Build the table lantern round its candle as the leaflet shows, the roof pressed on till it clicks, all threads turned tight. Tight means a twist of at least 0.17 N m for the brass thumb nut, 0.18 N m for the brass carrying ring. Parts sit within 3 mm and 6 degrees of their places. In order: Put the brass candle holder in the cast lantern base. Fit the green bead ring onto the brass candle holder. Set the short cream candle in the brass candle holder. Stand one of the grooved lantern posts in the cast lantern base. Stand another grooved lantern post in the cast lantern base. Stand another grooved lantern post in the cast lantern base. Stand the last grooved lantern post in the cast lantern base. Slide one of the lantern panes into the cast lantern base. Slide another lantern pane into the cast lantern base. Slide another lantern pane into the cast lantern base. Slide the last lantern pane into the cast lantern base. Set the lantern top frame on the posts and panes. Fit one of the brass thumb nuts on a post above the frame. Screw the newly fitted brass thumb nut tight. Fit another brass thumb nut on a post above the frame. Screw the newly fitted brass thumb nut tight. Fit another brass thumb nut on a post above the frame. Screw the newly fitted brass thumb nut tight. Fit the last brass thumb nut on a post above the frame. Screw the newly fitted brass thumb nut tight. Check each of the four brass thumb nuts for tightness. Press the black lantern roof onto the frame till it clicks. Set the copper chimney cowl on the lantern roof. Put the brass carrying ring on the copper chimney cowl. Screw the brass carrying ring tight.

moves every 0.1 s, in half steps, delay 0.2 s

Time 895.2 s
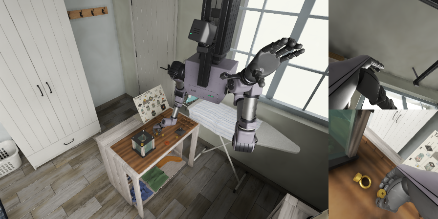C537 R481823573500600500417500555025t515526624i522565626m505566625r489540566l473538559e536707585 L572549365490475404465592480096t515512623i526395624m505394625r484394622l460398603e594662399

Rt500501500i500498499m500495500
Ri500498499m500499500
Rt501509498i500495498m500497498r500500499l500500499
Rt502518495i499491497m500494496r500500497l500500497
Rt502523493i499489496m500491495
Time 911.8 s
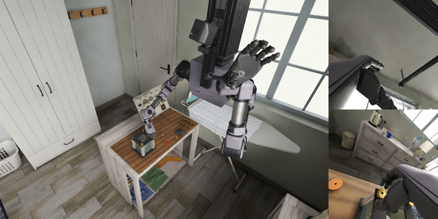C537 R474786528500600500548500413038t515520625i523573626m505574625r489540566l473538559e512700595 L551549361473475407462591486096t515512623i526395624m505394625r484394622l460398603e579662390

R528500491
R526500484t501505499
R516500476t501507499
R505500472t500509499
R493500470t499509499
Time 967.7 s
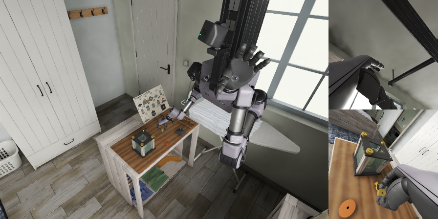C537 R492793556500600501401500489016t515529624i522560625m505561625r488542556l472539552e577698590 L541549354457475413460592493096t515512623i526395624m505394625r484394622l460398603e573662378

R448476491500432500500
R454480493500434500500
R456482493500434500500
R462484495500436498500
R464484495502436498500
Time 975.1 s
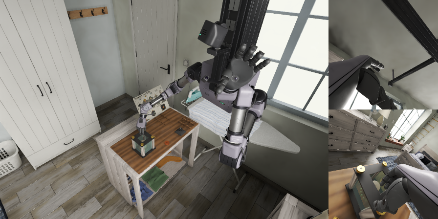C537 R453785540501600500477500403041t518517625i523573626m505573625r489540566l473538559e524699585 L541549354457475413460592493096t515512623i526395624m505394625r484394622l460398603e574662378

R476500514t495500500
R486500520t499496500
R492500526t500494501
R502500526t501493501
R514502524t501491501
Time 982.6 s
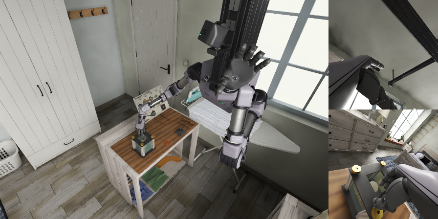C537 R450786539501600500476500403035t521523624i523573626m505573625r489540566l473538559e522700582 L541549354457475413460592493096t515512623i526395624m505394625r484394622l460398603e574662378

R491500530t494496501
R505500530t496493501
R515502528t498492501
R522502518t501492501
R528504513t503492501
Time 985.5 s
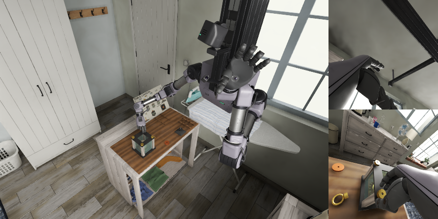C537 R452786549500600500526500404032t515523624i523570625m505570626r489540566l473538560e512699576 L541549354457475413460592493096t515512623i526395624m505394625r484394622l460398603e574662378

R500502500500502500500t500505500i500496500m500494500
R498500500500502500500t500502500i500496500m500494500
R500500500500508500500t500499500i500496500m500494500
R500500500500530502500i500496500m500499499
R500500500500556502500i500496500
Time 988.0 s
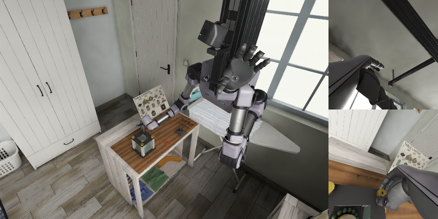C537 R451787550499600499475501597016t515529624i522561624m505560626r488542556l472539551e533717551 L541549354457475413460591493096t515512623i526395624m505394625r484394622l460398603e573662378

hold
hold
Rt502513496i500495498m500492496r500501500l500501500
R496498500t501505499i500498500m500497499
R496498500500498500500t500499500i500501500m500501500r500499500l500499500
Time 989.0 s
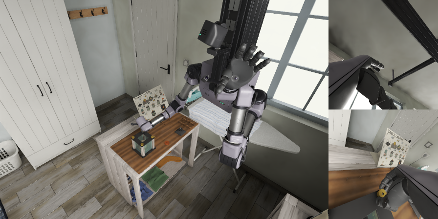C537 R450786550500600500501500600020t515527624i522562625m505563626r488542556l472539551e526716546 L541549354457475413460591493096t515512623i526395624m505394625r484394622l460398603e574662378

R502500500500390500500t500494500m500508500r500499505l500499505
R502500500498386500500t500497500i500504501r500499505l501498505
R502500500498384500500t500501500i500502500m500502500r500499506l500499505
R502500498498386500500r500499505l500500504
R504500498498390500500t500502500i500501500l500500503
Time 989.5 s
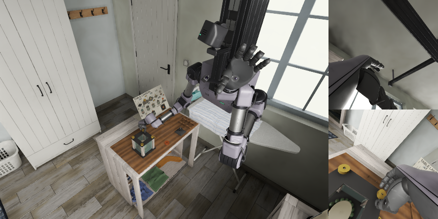C537 R451787549501600501422500562033t515521624i522568625m505570626r489541560l473538555e543716564 L541549354457475413460592493096t515512623i526395624m505394625r484394622l460398603e574662378

R504500500496392500500r500500502
R500498500496404500500
R500498502498416500500
R500500500498422500500
R502500502498424498500
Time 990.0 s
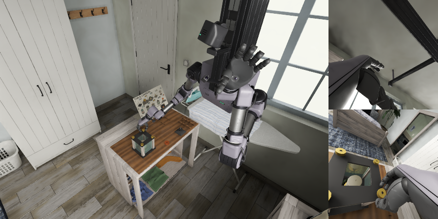C537 R451787549500600501404501471032t515523624i523570625m505570625r489540565l473538559e543706584 L541549354457475413460592493096t515512623i526395624m505394625r484394622l460398603e574662378

R500498502498426498500
R502498502498424498500
R502500500498414498500
R500498498498406498500
R500498498498402496500
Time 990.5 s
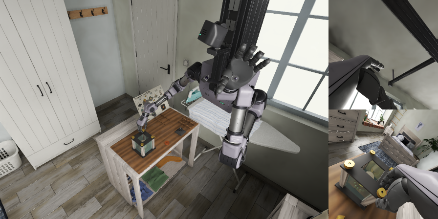C537 R451787549499600502445501416032t515523624i523570625m505570625r489540566l473537559e529696591 L541549354457475413460591493096t515512623i526395624m505394625r484394622l460398603e573662379

R502498498498404496500
R502498498498426496500
R502498498500466498500
R504500500500490498500
hold
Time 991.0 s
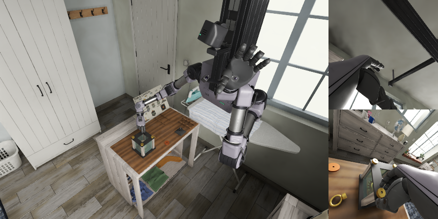C537 R451787549499600500522500402031t515524624i523570625m505570625r489540566l473537559e513698578 L541549354457475413460591493096t515512623i526395624m505394625r484394622l460398603e573662379

hold
R498498500502502498500t500501500i500498500m500498500
Rt500505500i500495500m500495500
R498500498m500495500
R500500498500502500500t500504500i500495500m500495500
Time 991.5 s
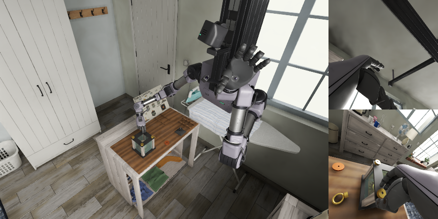C537 R452787549500600500526500403031t515524624i522570625m505570625r489540566l473537559e512699576 L541549354457475413460592493096t515512623i526395624m505394625r484394622l460398603e574662378

R500500498500504500500t500504500i500495500m500495500
R500500500500508500500t500499500i500495500m500495500
R500500498500528500500i500495500m500495500
R500500500500554500500i500500499m500495500
R500502502500580500500i500501500m500497500
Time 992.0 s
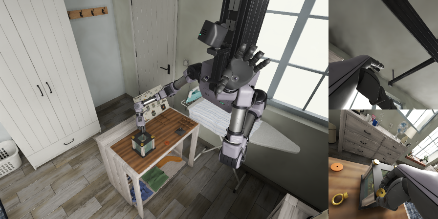C537 R451787549500600501523501403020t515527625i522563626m505562625r489540566l473537559e512698577 L541549354457475413460591493096t515512623i526395624m505394625r484394622l460398603e574662378

R500502502502594502500t501508498i500496498m500497498
R502500502502596502500t501515496i499492498m500494496r500500497l500500498
R502500500500588502500t502518495i499488497m500492496
R500500500498582504500m500491496r500500497l500500497
R500500498500578504500r500500497
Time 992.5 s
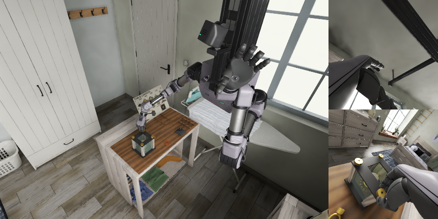C537 R451787549502600502456503410017t514529624i522562625m505560626r489540565l473538559e526696590 L541549354457475413460592493096t515512623i526395624m505394625r484394622l460398603e574662378

R500498498500576504500l500500498
R498498498500576502500r500500497l500500498
R498500498500586502500t504516496r500501497l500500498
R498500498502594502500
R498500498502602502500r500501498l500501498
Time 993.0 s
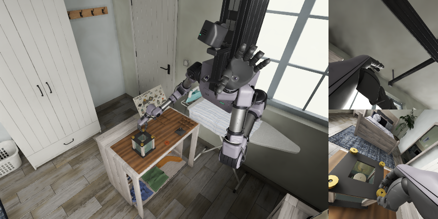C537 R451787549502600500408502462016t513529624i522561626m505560625r489540560l473538555e541704586 L541549354457475413460592493096t515512623i526395624m505394625r484394622l460398603e574662378

R498500498502610502500
R498498498504614502500r500501498l500501498
R498498498504616502500
R496498498504614502500
R496498498502614500500m500493497r500501499l500501499
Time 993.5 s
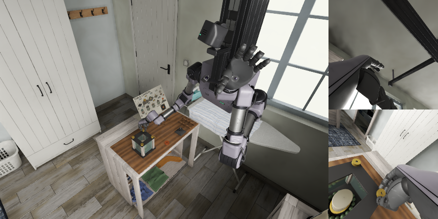C537 R451787549501600500415501552016t514529624i522561626m505559625r488541557l473538553e544714568 L541549354457475413460592493096t515512623i526395624m505394625r484394622l460398603e573662378

R496498498502610500500
R498498498504598500500
R498498498504570500500t506517495l500501499
R496498498502534498500
hold
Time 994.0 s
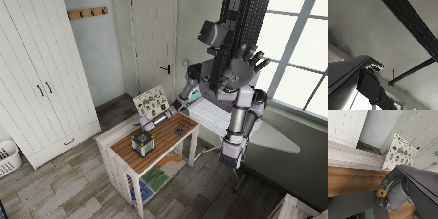C537 R451787550500600500496500600016t513529624i522560626m505560625r488543555l472540551e528716547 L541549354457475413460591493096t515512623i526395624m505394625r484394622l460398603e573662378

hold
Rt505512497i499493498m500494497
R496498500500498500500t502503499i500498499m500498499
Rt500499500i500501500m500501500
R498498500500498500500
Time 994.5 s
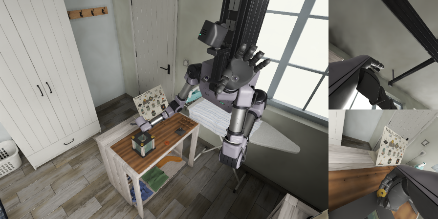C537 R451787550501600501510499599017t512529624i522561626m505560626r488543555l472540551e524716545 L541549354457475413460592493096t515512623i526395624m505394625r484394622l460398603e574662378

R498498498500498500500i500501500m500501500
R498498500500498500500t501499500i500501500m500501500
R498500500500498500500t501497500i500503500m500503500
R500500500500494500500t502493500i501509500m500509499r500499503l500499503
R500500498500472500500i501507500m500509499r500497506l500499504
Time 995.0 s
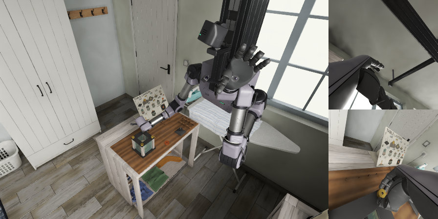C537 R451787550500600500508499600021t512527624i522563626m505563626r488543555l472540551e524716545 L541549354457475413460592493096t515512623i526395624m505394625r484394622l460398603e574662378

R500500498500446500500t502498500m500505499r500498508l500499504
R502502500500420500500t501501500r500498506l500499505
R502502500500402500500t501503500m500499500r500500505l500499504
R502500500500400500500l500499504
R500498498498412500500
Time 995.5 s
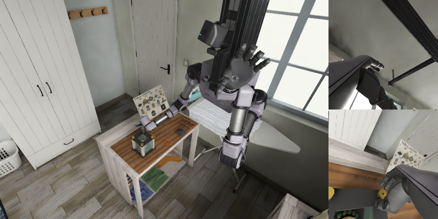C537 R450787549501600501464499593033t514522624i523570626m505571625r489540564l473539556e532717551 L541549354457475413460592493096t515512623i526395624m505394625r484394622l460398603e574662378

R500498498498446500500
hold
hold
hold
hold
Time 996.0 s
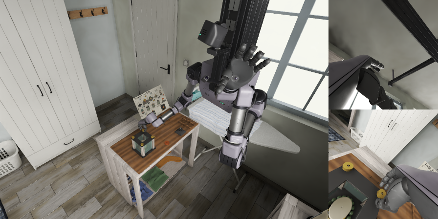C537 R451786549501600501423500563031t515524624i523570626m505570625r489540566l473538559e543716564 L541549354457475413460592493096t515512623i526395624m505394625r484394622l460398603e574662378

R502500500502500504500t500503500i499495499m500497500
R502502500504500508500t500504500i499493499m500495500
hold
Rt500504500i500496500m500495500
Rt500503500i500496500m500495500
Rt500499500m500495500
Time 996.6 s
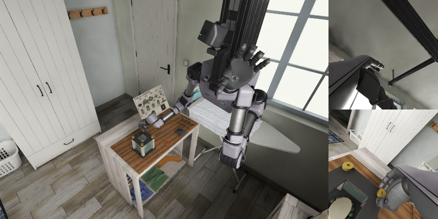C537 R451787549497600502423496563023t515527624i522564625m505566625r489540566l473538559e544716563 L541549354457475413460592493096t515512623i526395624m505394625r484394622l460398603e574662378

Ri500501500m500495500
Rt501508498i500497499m500497499
Rt503524492i499490496m500491495r500500498l500500498
R502500500500504502500t503530489i499486495m500488493r500500497
R500498500500516502500t503524492i499488496m500489495l500500497
R498498502500530500500t503526490i499487495m500488494r500500497
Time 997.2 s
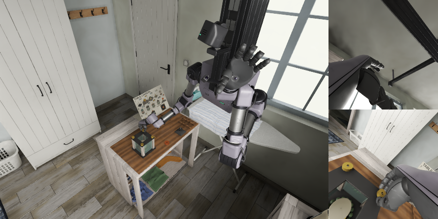C537 R451787549497600502423496563017t515529624i522562625m505561625r489540565l473538559e544716563 L541549354457475413460592493096t515512623i526395624m505394625r484394622l460398603e574662378

R498498502500538498500t504528489i499486495m500487494r500500497l500500498
R500498502502540500500t506532486i499484494m500485492l500500498
R500498502502538500500t508536484i499483493m500483491r500500497l500500498
R500498502500538500500t510537483i499482493l500501498
R498498502500540500500r500501497l500501498
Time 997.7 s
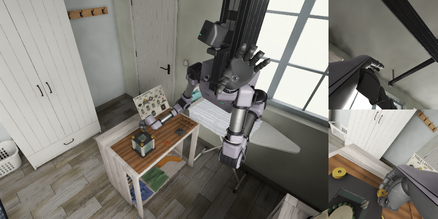C537 R451787549497600503441496581016t511530623i522560624m505561625r489540561l473538555e541718557 L541549354457475413460591493096t515512623i526395624m505394625r484394622l460398603e573662378

R500498502500538500500l500501498
R500498502502538498500
R500500502502540498500r500501499l500501498
R500500502500540500500t512537482
R500498504500540500500
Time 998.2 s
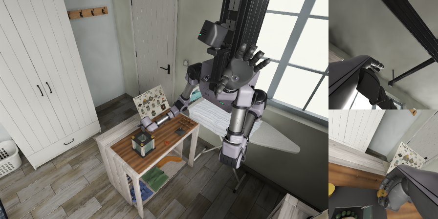C537 R451787549498600504472496596015t510530623i522560625m505561625r488541557l472539552e533718550 L541549354457475413460591493096t515512623i526395624m505394625r484394622l460398603e573662378

R500498504500540500500
R500498502500536498500t514538482r500501499
R500498502500524498500
hold
R502498502502502500500
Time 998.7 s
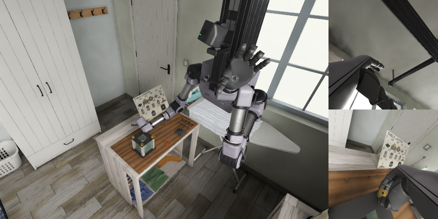C537 R451787549500600504506496600015t509530623i522559624m505561625r488542556l472540551e525716544 L541549354457475413460591493096t515512623i526395624m505394625r484394622l460398603e573662378

hold
hold
R504500502496500500500t504527489i499488495m500486493
R504500504490498500500t501510497i500496498m500495498
Rt500499500i500501500m500501500
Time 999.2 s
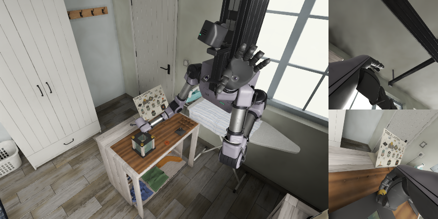C537 R450787550500600504510496599013t517531624i521558624m505561625r488543556l472540551e523716543 L541549354457475413460591493096t515512623i526395624m505394625r484394622l460398603e573662378

hold
R504500500500498500500i500501500m500501500
R502500500t500501500i500501500m500501500
R502500500500496500500t500499499i500503500m500503500
R500500500t499495499i501508500m500507500r500499503l500499502
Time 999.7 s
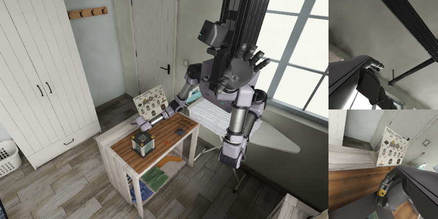C537 R451787550500600500509500600018t517528624i522560624m505563625r488543556l472540551e525716545 L541549354457475413460591493096t515512623i526395624m505394625r484394622l460398603e574662378

Rt498494499i501509500r500499505l501498505
R498500500500494500500t497495500i501506500r500499505l501498506
R498500498500472500500t498499501i500503501r500499505l500499505
R500500498500448500500r500499505l500500504
R502500500500428500500t500502501r500499504
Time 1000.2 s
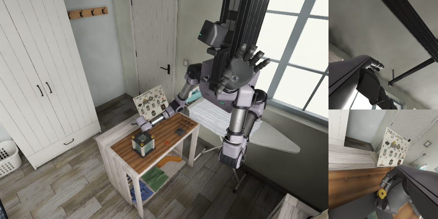C537 R451787550500600500506500600032t516522623i522569624m505569625r488542560l473538555e525716546 L541549354457475413460591493096t515512623i526395624m505394625r484394622l460398603e574662378

R502500500500424500500r500499503
R500500500500450500500
R500500500498480502500
R498498498498496502500
hold
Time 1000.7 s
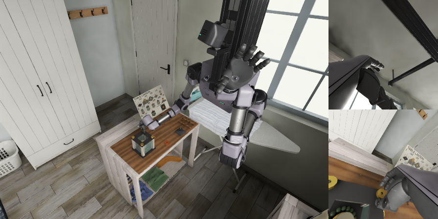C537 R451787550501600501455500589031t515524625i523570625m505570625r489540566l473538559e537717555 L541549354457475413460592493096t515512623i526395624m505394625r484394622l460398603e574662378

hold
hold
R500502500504500502500t500503500i500498500m500499500
R502502498508500502500t500506500i500495500m500496500
R502502496506500502500
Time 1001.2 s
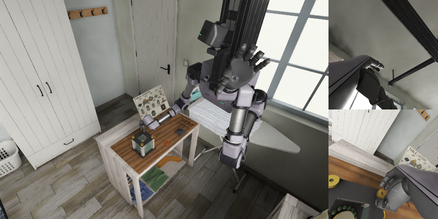C537 R451787550500600500453500588031t515524625i523570625m505570625r489540566l473538559e537717556 L541549354457475413460592493096t515512623i526395624m505394625r484394622l460398603e574662378

Rt500506500i500495500m500496500
Rt500501500i500495500m500496501
R500500502500502500500i500495500m500496500
Ri499495500m500495500
Ri500499500m500494500
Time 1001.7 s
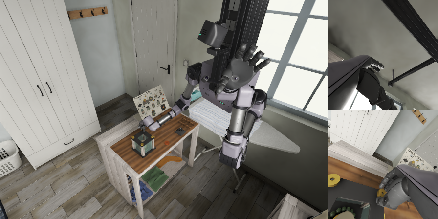C537 R451787549498600504453496588021t514528625i522563625m505565625r489540566l473538559e538718554 L541549354457475413460591493096t515512623i526395624m505394625r484394622l460398603e574662378

Rt501510498i500496499m500497499
R502502500500502500500t503526492i499489496m500491495r500500498l500500498
R502502500500514500500t504533487i499485494m500488493r500500497
R500500500502526500500t504530488l500500497
R500500502502530500500m500487494r500500497
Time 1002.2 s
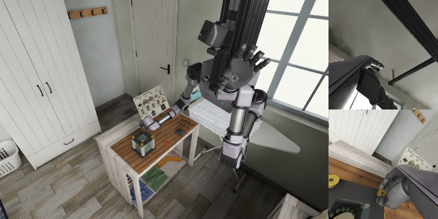C537 R451787549498600504455496589016t514530625i522560626m505561625r489540565l473538558e537718554 L541549354457475413460591493096t515512623i526395624m505394625r484394622l460398603e574662378

R500500502500532500500t506532486i499484493m500485492r500500497l500500498
R502500502500532500500t508536483i499482492m500483491l500500498
R502500502500532500500t509539481i498481492m500481491r500500497l500500498
R504500504500532498500t511539481m500481490l500501498
R504500504500534498500r500501497l500501498
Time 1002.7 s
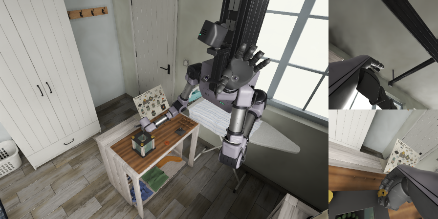C537 R450787549499600504481496598015t510531624i522560625m505562625r489540560l473538555e532718548 L541549354457475413460591493096t515512623i526395624m505394625r484394622l460398603e573662378

R504498502502534498500t514539481l500501498
R502498502502530500500
R502498502500520500500t515539481i498480492m500482491r500501499l500501498
hold
hold
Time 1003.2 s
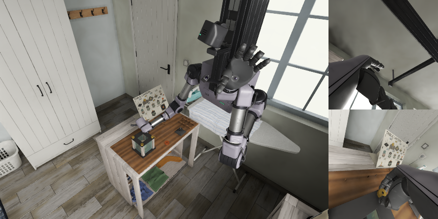C537 R451787549500600504508496600014t508531624i522560625m505561625r488541557l473539552e525716543 L541549354457475413460591493096t515512623i526395624m505394625r484394622l460398603e573662378

Rt517539480i498480491r500501499
hold
hold
Rt509522493i499489496m500491496
Rt499500500i500499500m500501500r500499501
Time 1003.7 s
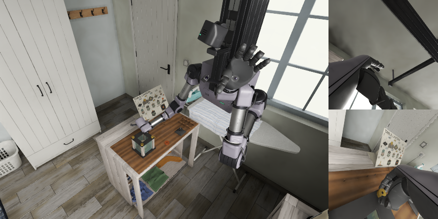C537 R451787549501600504510496599014t510531624i522560625m505561625r488543556l472540551e524716543 L541549354457475413460591493096t515512623i526395624m505394625r484394622l460398603e574662378

Rt499500500i500501500
R500500500t499500500m500501500
Rt501501500i500501500m500501500
Rt501500500i500501500m500501500
Rt501496499i500505500m500505500
Rt504493499i501510499m500508500r500499504l500499504
Rt506493499m500508500r500499505l500499505
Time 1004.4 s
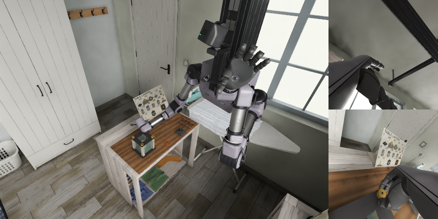C537 R451787550501600504510496599019t508528624i522562626m505563625r488542557l472540551e524716543 L541549354457475413460591493096t515512623i526395624m505394625r484394622l460398603e574662378

Rt505497500i500505500r500498506l500499506
Rt503500501m500501501r500499505l500499505
Rr500500504
Rm500499500l500499502
Rt501501500
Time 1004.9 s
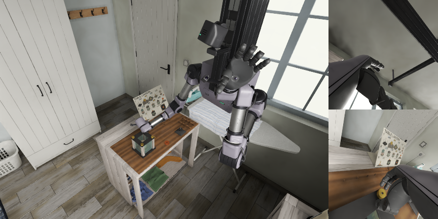C537 R451787550501600504511496599035t514521624i523571625m505571625r489540563l473538557e524716543 L541549354457475413460592493096t515512623i526395624m505394625r484394622l460398603e574662378

Rr500500501l500500501
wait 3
R500492500
R500480500
R498460500500496500500
R496436498500490500500
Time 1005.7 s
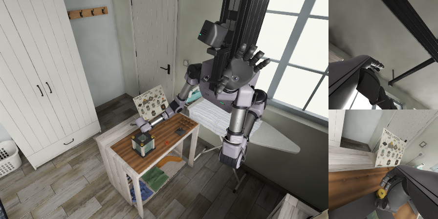C537 R451786549500600504510496599033t515523624i523571625m505570625r489540566l473538560e524716543 L541549354457475413460592493096t515512623i526395624m505394625r484394622l460398603e574662378

R490430490500470500500
R482444478500442498500
R478470472498424498500
R473490470498416500500
R471502471498416500500
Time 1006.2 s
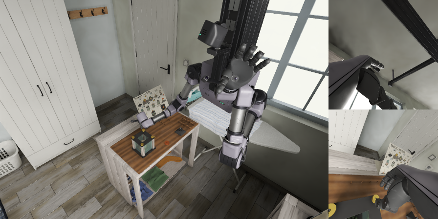C537 R448771546500600504480496598033t515523624i523571625m505570625r489540566l473538560e528716549 L541549354457475413460592493096t515512623i526395624m505394625r484394622l460398603e574662378

R471508469498414500500
R471508469498414500500
R473508470498414500500
R471508471496414500500
R471508471496414498500
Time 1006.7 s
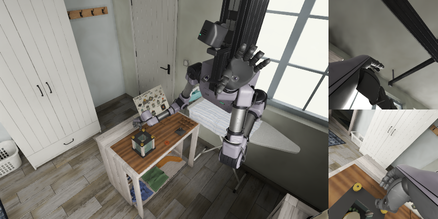C537 R441772538499600502418498557033t515523624i523571625m505570625r489540566l473538560e536717557 L541549354457475413460592493096t515512623i526395624m505394625r484394622l460398603e574662378

R471506471498416498500
R471506469498414500500
R474518472498420500500
R476534476498430498500
R482546482498450498500
